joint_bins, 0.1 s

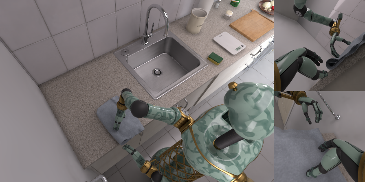R joints 127 22 -66 110 -95 78 28, 278 -393 924, 1 1 -100, 89 46 1, 69, tips 12 -1 105, 18 81 105, 4 81 106. L joints 49 -2 92 79 -95 14 -37, 334 -248 935, 24 -83 -50, -15 48 -87, 26, tips 12 -20 105, 18 -58 105, 3 -58 105. Torso joints 684. Camera 453 -81 1867, -35 -39 -85, -80 60 5

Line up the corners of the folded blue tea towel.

129 127 127 128 127 129 129 217 128 127 128 128 128 128 128 128 128 128 128 128 128 128 128 128 81 128 128 128 128 128 128 128 128 128 128
